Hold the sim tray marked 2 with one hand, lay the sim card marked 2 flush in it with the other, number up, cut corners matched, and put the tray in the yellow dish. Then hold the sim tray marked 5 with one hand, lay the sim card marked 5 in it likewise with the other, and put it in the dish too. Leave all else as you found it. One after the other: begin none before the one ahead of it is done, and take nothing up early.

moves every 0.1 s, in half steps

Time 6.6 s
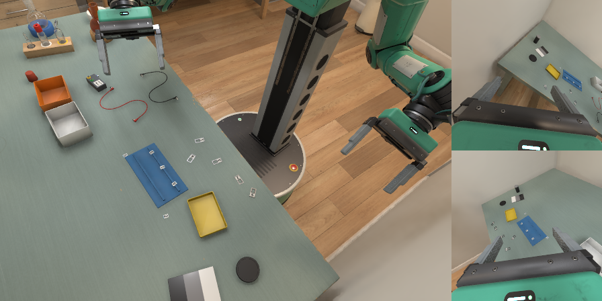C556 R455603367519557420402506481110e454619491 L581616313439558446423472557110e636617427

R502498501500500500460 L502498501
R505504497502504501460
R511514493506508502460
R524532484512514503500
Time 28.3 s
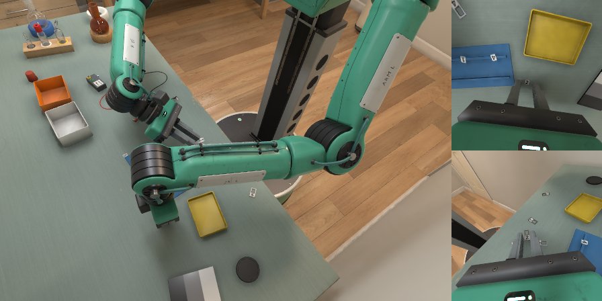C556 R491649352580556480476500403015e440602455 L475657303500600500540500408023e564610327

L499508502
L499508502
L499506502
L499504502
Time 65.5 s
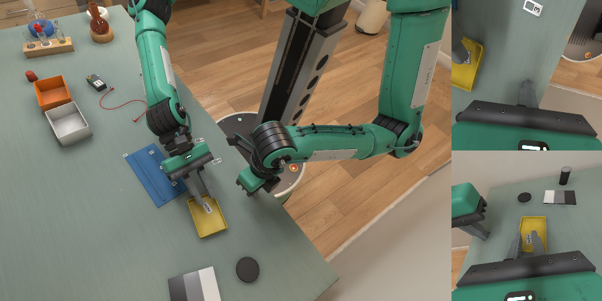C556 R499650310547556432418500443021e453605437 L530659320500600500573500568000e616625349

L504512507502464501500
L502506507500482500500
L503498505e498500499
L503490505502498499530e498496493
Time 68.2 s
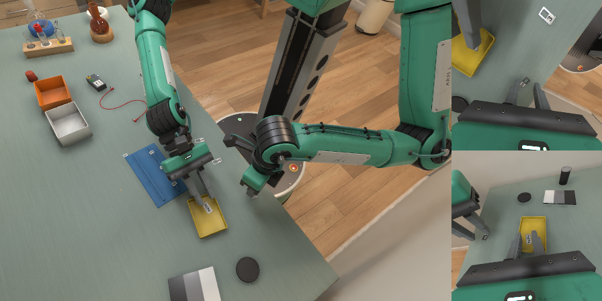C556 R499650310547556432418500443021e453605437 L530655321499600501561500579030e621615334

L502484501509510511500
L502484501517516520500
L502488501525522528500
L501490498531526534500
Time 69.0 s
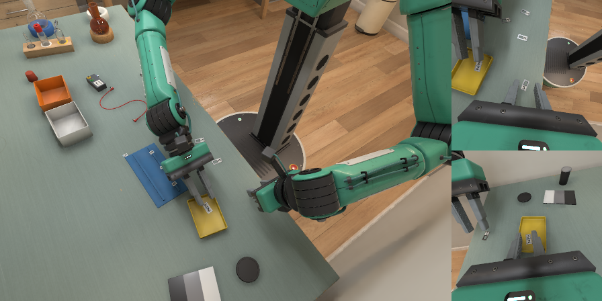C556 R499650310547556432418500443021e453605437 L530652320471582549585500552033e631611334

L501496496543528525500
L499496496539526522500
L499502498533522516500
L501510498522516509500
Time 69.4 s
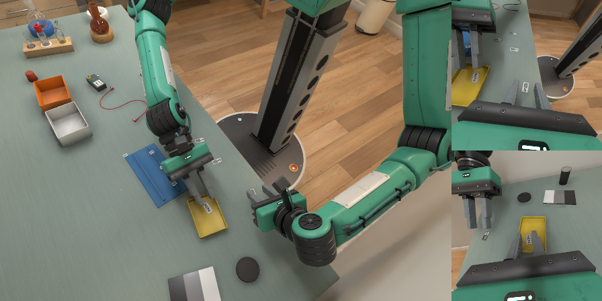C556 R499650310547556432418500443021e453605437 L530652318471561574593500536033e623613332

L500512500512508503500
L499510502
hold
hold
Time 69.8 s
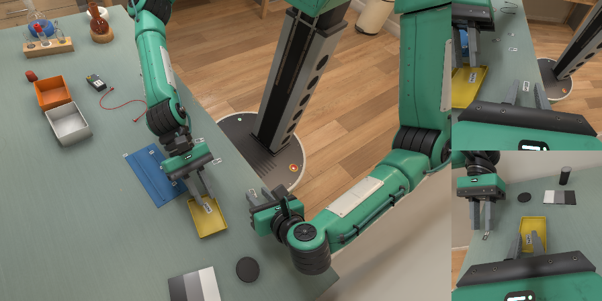C556 R499650310547556432418500443021e453605437 L530654318472558576594500534033e620614332

hold
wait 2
L501500502500500500489
L501504502
L501506502499502502500
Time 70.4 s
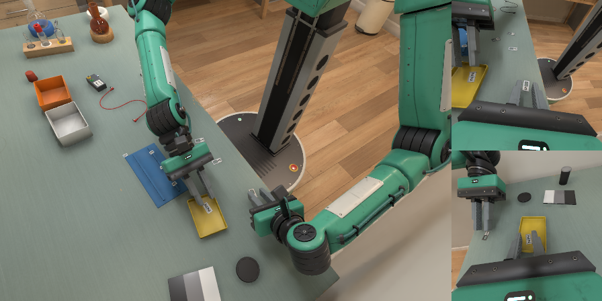C556 R499650310547556432418500443021e453605437 L530655318472558576594500534022e620614332

L499506504
L499506504500502500500
L501506504
L501506502500502500500
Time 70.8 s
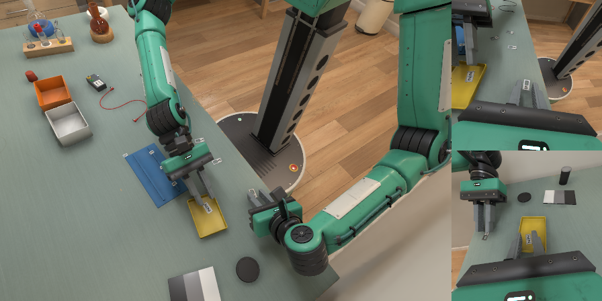C556 R499650310547556432418500443021e453605437 L530657318473558577594500533022e619614332

L501504502
L499502502
L499502502
L499504502
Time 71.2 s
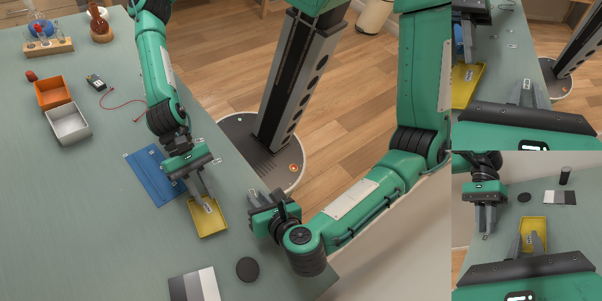C556 R499650310547556432418500443021e453605437 L530658318474558577595500532022e619614332

L501504502
L501498502
hold
hold
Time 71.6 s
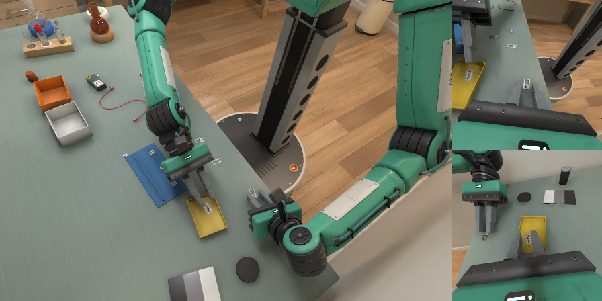C556 R499650310547556432418500443021e453605437 L530658318474558577595500532022e619614332

hold
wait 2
L499498504498500499489
hold
hold
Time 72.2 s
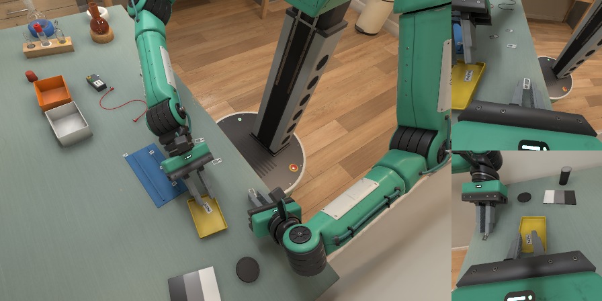C556 R499650310547556432418500443021e453605437 L530658318474559577595500532015e619614332

L501498502
L501498502500500500495
L501498502500500500504
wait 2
R501490502 L499492502
R499484504500498500505 L499486502
R491478508503492503500 L499474504
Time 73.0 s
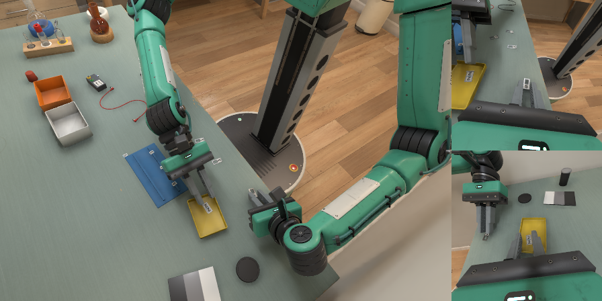C556 R499649310547556432418500443026e453605437 L530657318474559577595500532015e619614332

R479478515508482507500 L495468509
R464482523515468513500 L482468520
R451490531520456518500 L465474533
R441494537520448523500 L446482549
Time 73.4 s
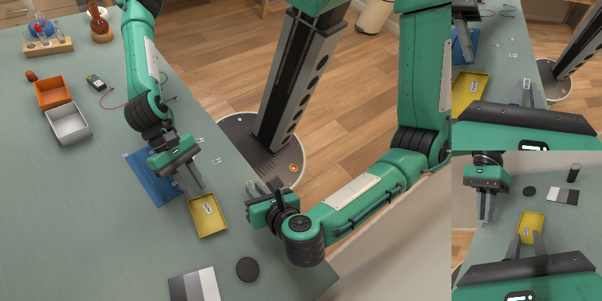C556 R492646314554567449432500427026e447597433 L526651322474559577595500532015e618614332

R438498540519446527500 L434490562
R437500542517446528500 L428494566500498500500
R439500542514444529500 L427494570
R439498542512444531500 L425494570499498502500
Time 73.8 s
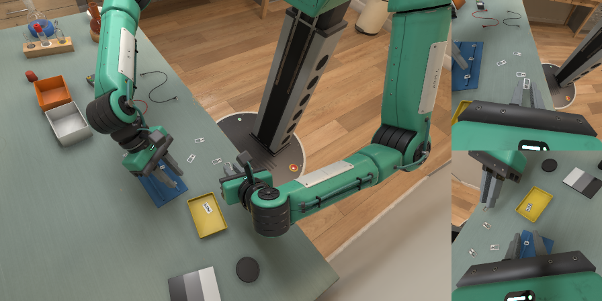C556 R479646322554582480465500406026e444585425 L512650335474559576594500533015e610619335

R437500542509444534500 L425494570499498502500
R437500542505446533500 L428496568
R437500542500446534500 L428496566500498500500
R435500543497446532500 L434496562
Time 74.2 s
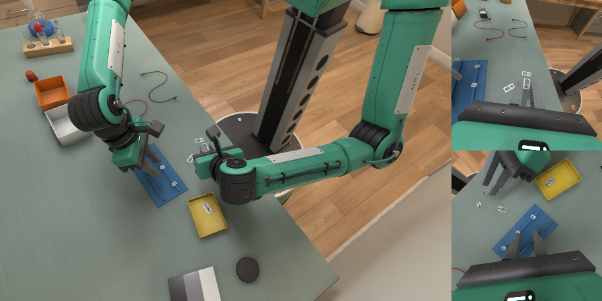C556 R466647330535593501505499400026e441576421 L496649349472559576594500534015e598624340

R435500543495446532500 L442498554500498500500
R432500545492446533500 L454502543
R436502541489448530500 L468504530
R441506539488454526500 L482504520
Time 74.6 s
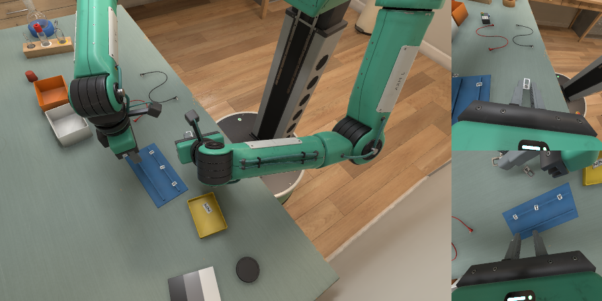C556 R452647339511599505544499410026e434570427 L486650359472559576594500535015e590626344

R449510533490462520500 L490502512
R463516525492476512500
R474522517496488505500
R481526513499496502500
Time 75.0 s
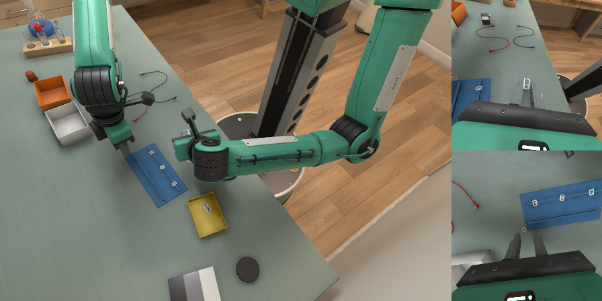C556 R443651344501600500561500420026e429570433 L484650360472559576594500535015e589626344

R485526510
R491520508
R494512507
hold
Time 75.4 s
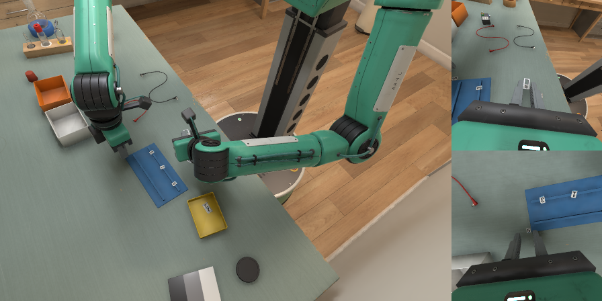C556 R440656346500600500561500421026e430572434 L484650360472559576594500535015e589626344

R499500502
hold
hold
L499498502
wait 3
R501500502500500500474
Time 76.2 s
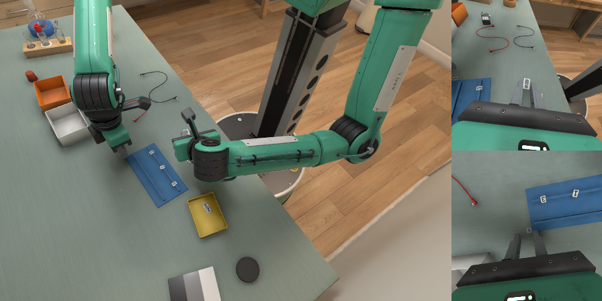C556 R440656346500600500561500421026e430572434 L484650360472559576594500535015e589626344

R503504505
R503508505
R503510505
R503508503
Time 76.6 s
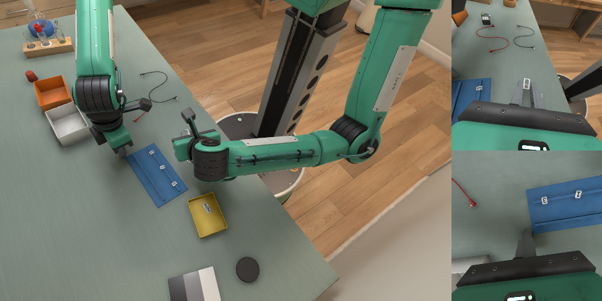C556 R441658346500600500561500421000e430573434 L484650360472559576594500535015e589626344

R503504503
R501502502
R501504502
R501504502
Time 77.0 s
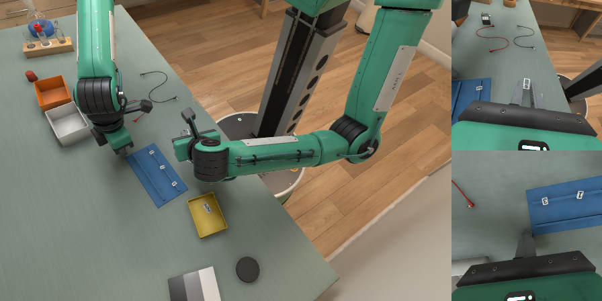C556 R441659346500600500561500421000e430573434 L484650360472559576594500535015e589626344

R501498502
hold
hold
hold
hold
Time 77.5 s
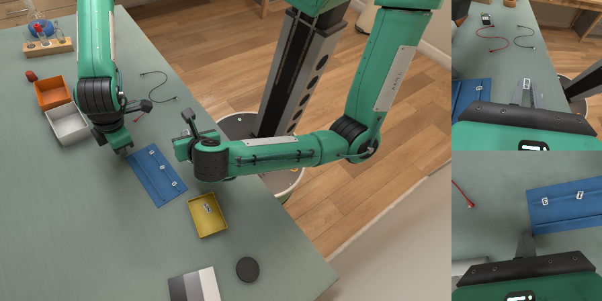C556 R441659346500600500561500421000e430573434 L484650360472559576594500535015e589626344

hold
R501500502
R501504502
R501508502
R501512502
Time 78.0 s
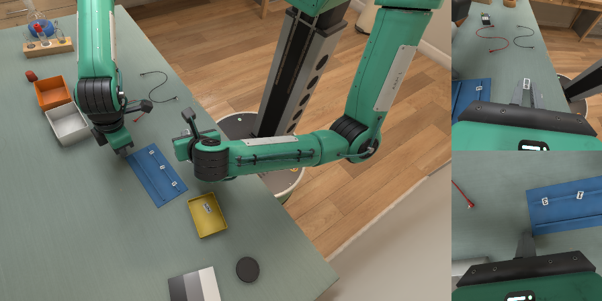C556 R441659346500600500561500421000e431573434 L484650360472559576594500535015e589626344

R501514504
R500516506
R497516512500502500500
R495516515
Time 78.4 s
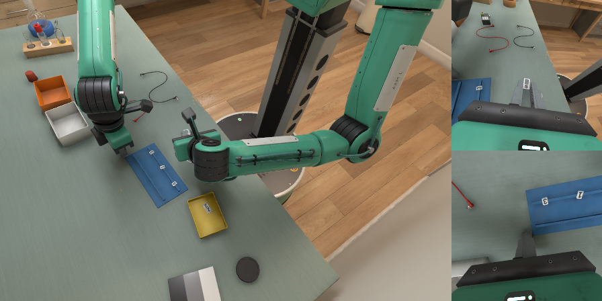C556 R441659346500600499560499420000e430573434 L484650360472559576594500535015e589626344

R494516519
R492516521
hold
L499498504
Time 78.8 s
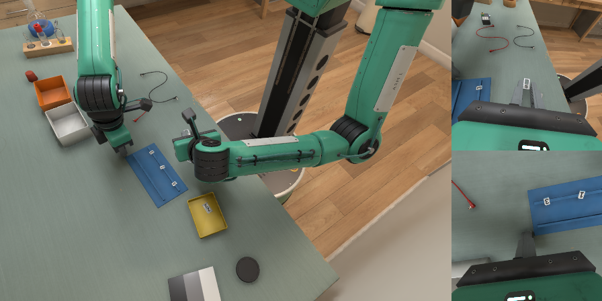C556 R440659347501600498560498420000e429573435 L484650360472559576594500535015e589626344

L499498502
hold
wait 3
R495516517
R497518524
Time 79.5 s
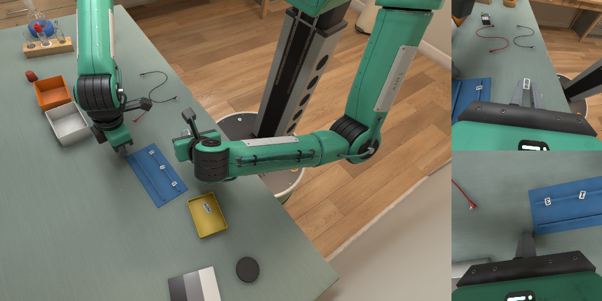C556 R440659348501600498560498420000e429573436 L484650360472559576594500535015e589626344

R500518534
R508518542 L499498504
R516518544
R522518544
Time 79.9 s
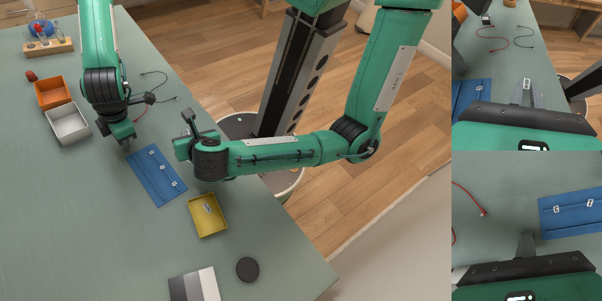C556 R442659353500600498560499420000e427573440 L484650360472559576594500535015e589626344

R526518539
R528518538
R533518535
R536518532
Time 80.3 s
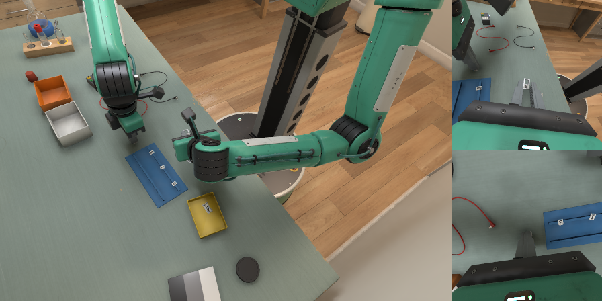C556 R446659359499600499560499420000e425573444 L484650360472559576594500535015e589626344

R539518530
R539518530
R541518531
R541518531
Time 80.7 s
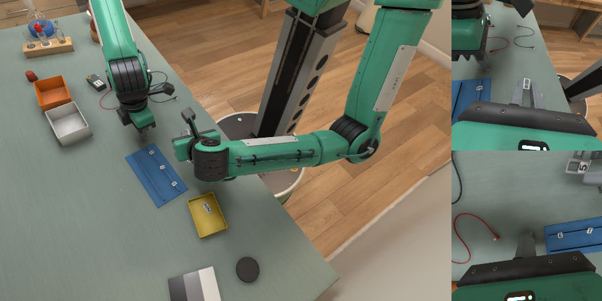C556 R452659363499600499560499420000e424574447 L484650360472559576594500535015e589626344

R541516529
R538516528
R538516528
R538516528
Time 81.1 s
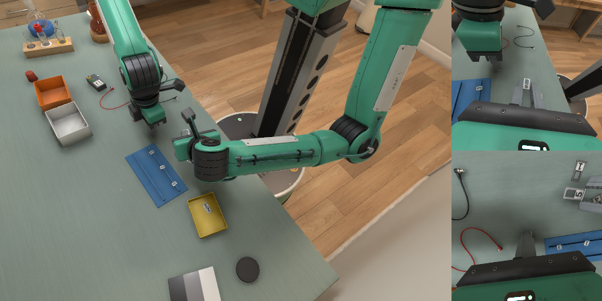C556 R458659367499600499560499420000e424574448 L484650360472559576594500535015e589626344

R541516531
R539516530
R536516527
R540516528
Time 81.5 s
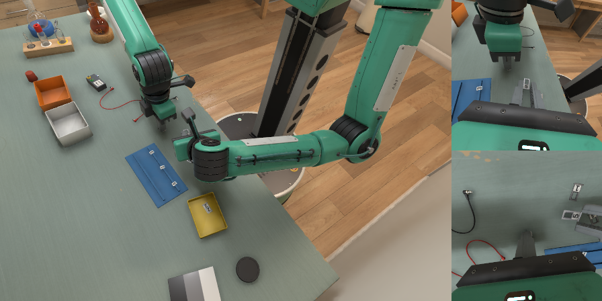C556 R465659371499600499560499420000e424575449 L484650360472559576594500535015e589626344

R539516530
R537516530
R538516528
R536516527
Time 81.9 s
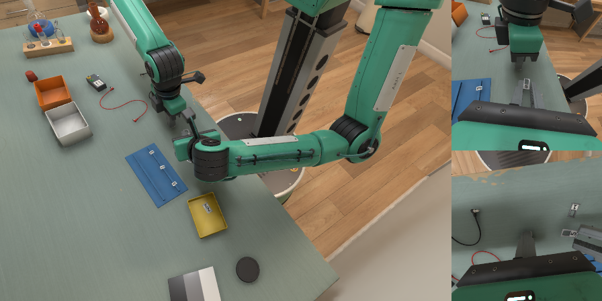C556 R471659375499600499560500420000e424576450 L484650360472559576594500535015e589626344

R536516527
R541516531
R540516528
R538516528
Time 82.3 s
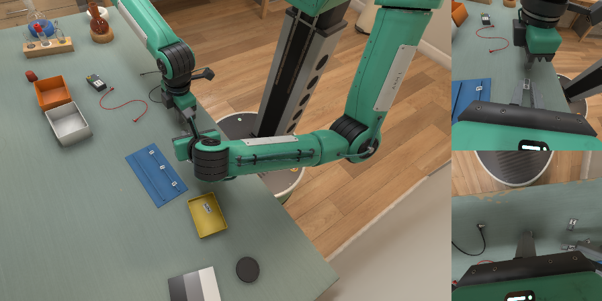C556 R478659379500600499560499420000e424578451 L484650360472559576594500535015e589626344

R536516527
R534516527
R541516531
R540516528
